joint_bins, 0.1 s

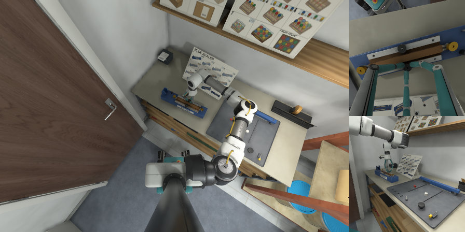R joints 75 38 -83 82 -104 85 -152, 580 -150 82, 3 0 -100, 96 27 3, 18, tips 0 -14 198, 14 8 199, -14 6 198. Torso joints 405. Base. Camera 46 -9 1104, 36 -1 -93, -3 -100 0

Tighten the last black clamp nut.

127 127 130 126 128 130 158 4 128 128 128 128 128 128 128 128 128 128 128 128 128
